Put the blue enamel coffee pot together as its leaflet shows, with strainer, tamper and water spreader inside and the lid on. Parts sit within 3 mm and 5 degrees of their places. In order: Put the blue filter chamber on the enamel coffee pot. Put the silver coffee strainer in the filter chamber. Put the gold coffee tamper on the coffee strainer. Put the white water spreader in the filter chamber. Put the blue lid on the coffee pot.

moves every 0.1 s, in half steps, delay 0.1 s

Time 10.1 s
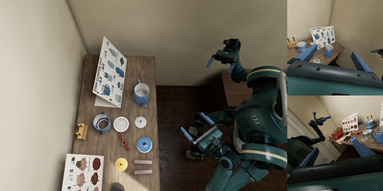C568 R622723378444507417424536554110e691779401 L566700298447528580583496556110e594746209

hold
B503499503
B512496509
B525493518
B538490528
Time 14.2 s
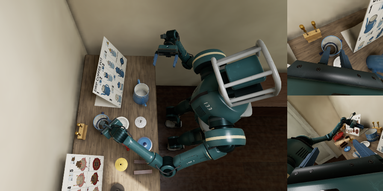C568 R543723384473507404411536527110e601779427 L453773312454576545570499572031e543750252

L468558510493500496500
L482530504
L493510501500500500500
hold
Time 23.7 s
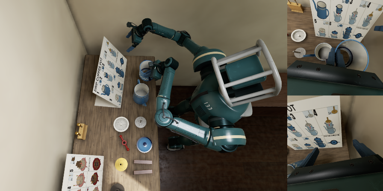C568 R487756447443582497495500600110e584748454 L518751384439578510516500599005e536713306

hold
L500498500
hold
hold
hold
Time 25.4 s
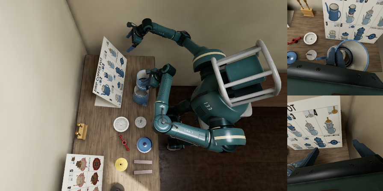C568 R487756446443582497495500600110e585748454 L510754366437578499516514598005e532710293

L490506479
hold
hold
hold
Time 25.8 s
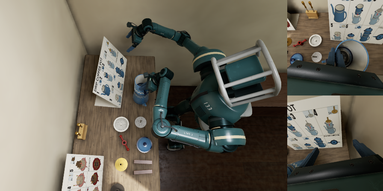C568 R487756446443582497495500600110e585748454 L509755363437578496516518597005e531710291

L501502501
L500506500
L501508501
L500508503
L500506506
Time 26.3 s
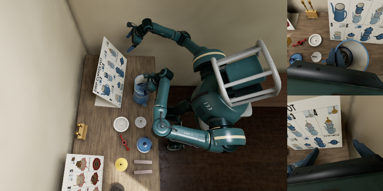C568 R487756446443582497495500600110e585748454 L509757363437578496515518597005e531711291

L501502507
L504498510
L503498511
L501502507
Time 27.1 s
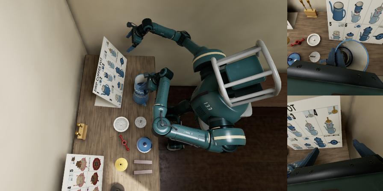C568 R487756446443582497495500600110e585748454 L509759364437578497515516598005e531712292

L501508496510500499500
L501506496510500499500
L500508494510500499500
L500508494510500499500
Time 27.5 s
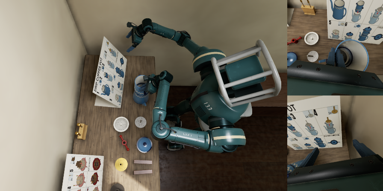C568 R487756446443582497495500600110e585748454 L509760363438578501515510598005e531714289

L499508493510500499500
L499508493510500499500
L499508493510500499500
L500506494508500497500
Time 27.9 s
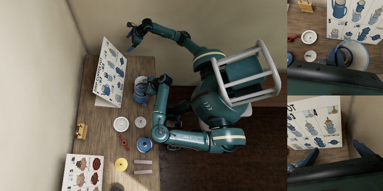C568 R487756446443582497495500600110e585748454 L508762362438578508515502599005e530717283

L499508496
L500508497503500500500
hold
hold
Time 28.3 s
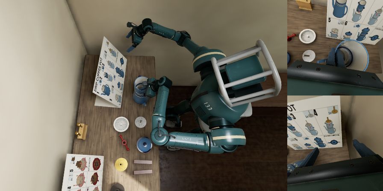C568 R488756446443582497495500600110e585748454 L508763361438578510515500599005e530718281

L500500500500500500500
hold
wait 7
L500500500500500500517
L500502500
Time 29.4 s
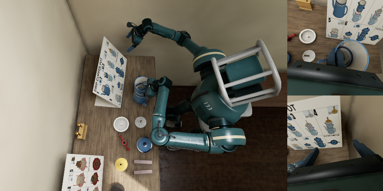C568 R487756446443582497495500600110e585748454 L508763361439578510515500599008e530718282

L500504500499500499500
hold
hold
hold
L500472500
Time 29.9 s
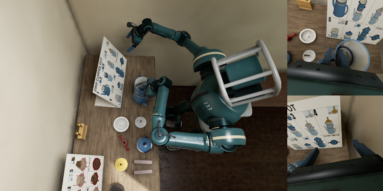C568 R487756446443582497495500600110e585748454 L508764361439579509515500599022e530718282

L501446496500502500500
L503444475500508497503
L505466449499514493505
L505504426499520490500
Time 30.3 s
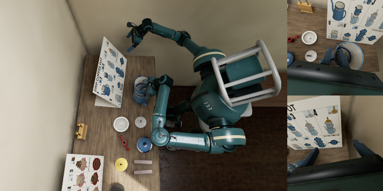C568 R488756447443582497495500600110e585748454 L509755358440579511519500598027e529713275

L508536415497524489503
L509560414497522489500
L509570419496520490500
L509578425497518492500
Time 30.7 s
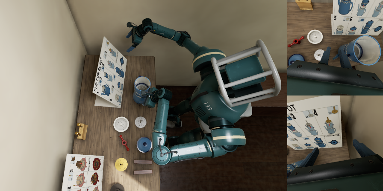C568 R487756446443582497495500600110e585748454 L511763340449584519534500594030e533719253

L507582433499514493500
L507588439497510494500e531534438
L505590446497508497503e529532450
L504578462499506499500
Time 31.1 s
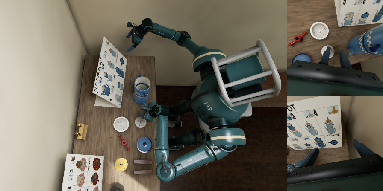C568 R487756446443582497495500600110e585748454 L512780327454586522543500590030e539726239

L504562473
L501532487
L500512494
hold
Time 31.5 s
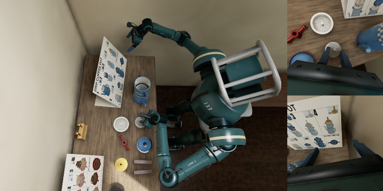C568 R487756446443582497495500600110e585748454 L513791322455587522545500589033e542730236

hold
hold
L492518506
L485536510
L487548507
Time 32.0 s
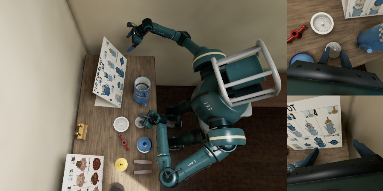C568 R488756446443582497495500600110e585748454 L511793323455587522545500589033e542732238

L496546501
L501530499501500499500
hold
L500500500500500500500
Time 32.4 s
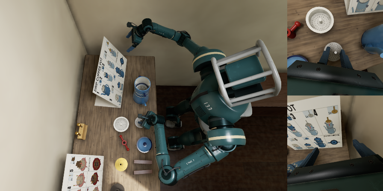C568 R487756446443582497495500600110e585748454 L510801323456587522545500589033e542736238

hold
hold
L500500500500500500467
hold
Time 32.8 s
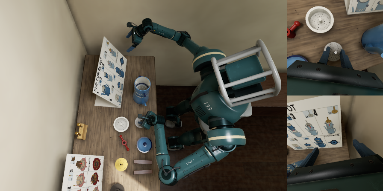C568 R487756446443582497495500600110e585748454 L510801323456587522545500589033e542736238

hold
hold
hold
hold
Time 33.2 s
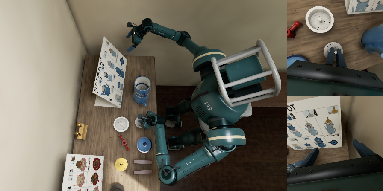C568 R487756446443582497495500600110e585748454 L510801323456587522545500589009e542736238

hold
hold
L500470500
L499436501e490462496
L497406503e487446493
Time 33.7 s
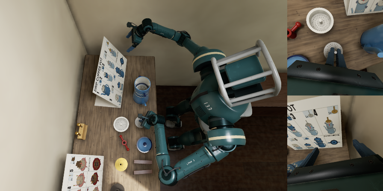C568 R487756446443582497495500600110e584748454 L510794323456587522545500589009e541733238

L499396504e487440496
L499388507500502500500e489438497
L499388510e489438503
L500390514500504500500e489438511
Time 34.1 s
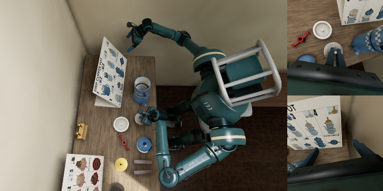C568 R487756446443582497495500600110e585748454 L510772325456587523546500589009e539720237

L500392520500504500500
L500392528500506500500
L499394535500506500500
L500400548500510500500
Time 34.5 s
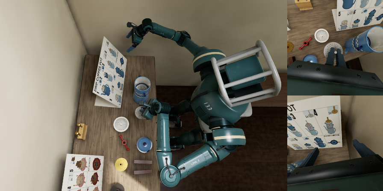C568 R487756446443582497495500600110e584748454 L510749330457587525549500587009e536708242

L500406559500512500500
L501420576500514500500
L502436592500518500500
L504462605500520500500
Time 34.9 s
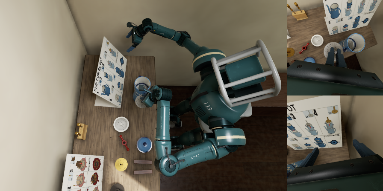C568 R487756446443582497495500600110e584748454 L511732345460587529558500581009e533699256

L505486609501522501500
L505514609501522501500
L504536602501520501500
L503550576501514501500
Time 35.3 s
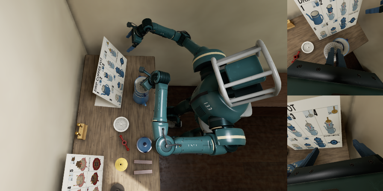C568 R488756446443582497495500600110e584748454 L512734367465587534570500572009e530699275

L502548549501508501500
L500532520
L500512506
hold
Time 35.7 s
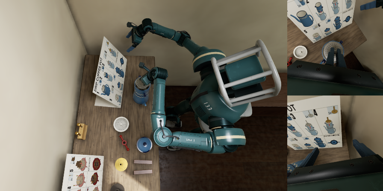C568 R487756446443582497495500600110e584748454 L512740374465587536572500569009e530703280

hold
hold
L500520500499500499500
L500542500497500497500
L500558500496500496500
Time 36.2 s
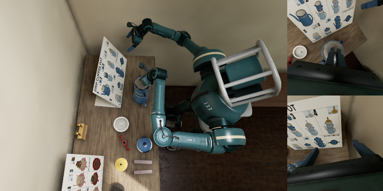C568 R488756446443582497495500600110e584748454 L512745374466588535572500569009e530705280

L500562500494500494500
L499566501493500493500
L499562501494500494500
L499556501494500494500e500522508
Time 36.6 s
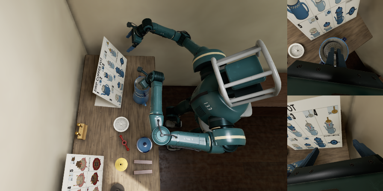C568 R487756446443582497495500600110e584748454 L511758374470590531572500569009e530711282

L501546501496500496500e500512508
L501528501e500506506
Le500502500
R500498500
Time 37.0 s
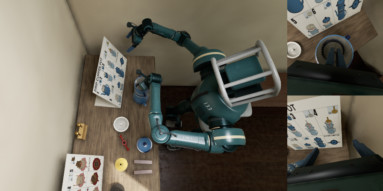C568 R487756446443582497495500600110e584748454 L512764374472591529572500569009e530713283

hold
hold
L500504500
L500508500
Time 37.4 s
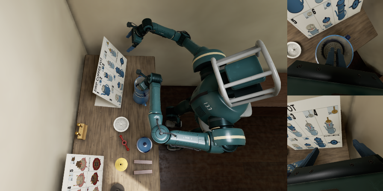C568 R487756446443582497495500600110e584748454 L512764374472591529572500569009e530713283

L500510500
L497508503
L497508503
L497508503
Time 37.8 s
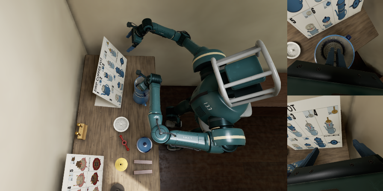C568 R487756446443582497495500600110e584748454 L511766375472591529572500569009e530714284

L499510501501500501500
L500510500503500503500
L503508497504500504500
L504506496506500506500
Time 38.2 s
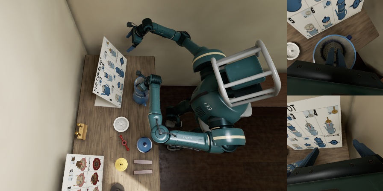C568 R487756446443582497495500600110e584748454 L511768375470590531572500569009e530715283

L504506496507500507500
L504506496509502506500
L501508496507500504500
L501508496503500503500
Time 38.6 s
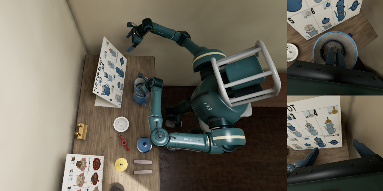C568 R487756446443582497495500600110e584748454 L512770374466587535572500569009e530716279

hold
hold
hold
L500500500500500500500
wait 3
L500500500500500500512
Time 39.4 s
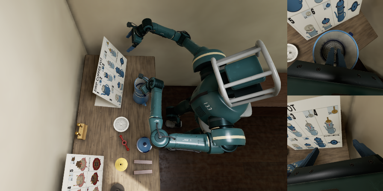C568 R488756446443582497495500600110e584748454 L512770374466587536572500569009e530717279

L500502500
L500504500
hold
hold
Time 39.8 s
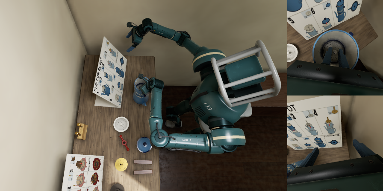C568 R487756446443582497495500600110e584748454 L512770374466587536572500569021e530717279

hold
L500470500
L499440499
L496414490500498500500
L493416476499494499500
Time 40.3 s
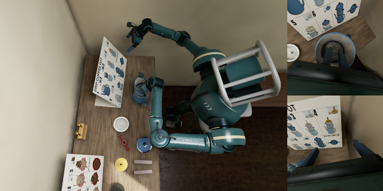C568 R487756446443582497495500600110e584748454 L512762373466587536572500569021e529712278

L484448445499486499500
L475494414499480499504
L471522396499476499500
L471530393497476497505
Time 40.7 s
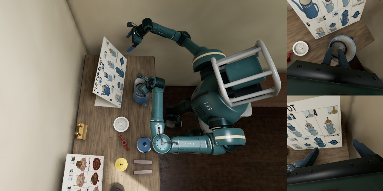C568 R487756446443582497495500600110e584748454 L508754360463587531564500577025e530709265

L471530396497476497500
L472530394497476497500
L472528394497476497500e523506419
L471528393497476497504e526506425
